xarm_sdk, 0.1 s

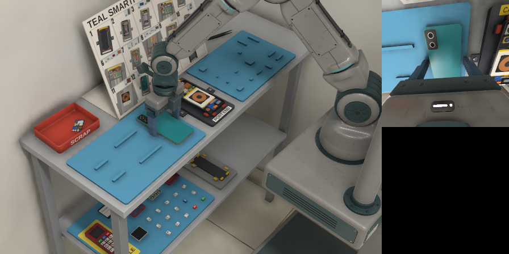R 479 270 20, 0 0 -100, 7 -100 0, 88. Base. Camera -347 1124 1134, 47 -55 -69, -74 -67 4
arm.set_servo_cartesian([478.9, 270.3, 20.5, 179.9, 0.1, 4.0])
arm.set_gripper_position(678)
base.move(0.0, 0.0, 0.0)

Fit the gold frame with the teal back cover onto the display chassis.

arm.set_servo_cartesian([479.0, 270.5, 20.3, 179.9, 0.0, 4.0])
arm.set_gripper_position(501)
base.move(-0.2, 0.0, 0.0)
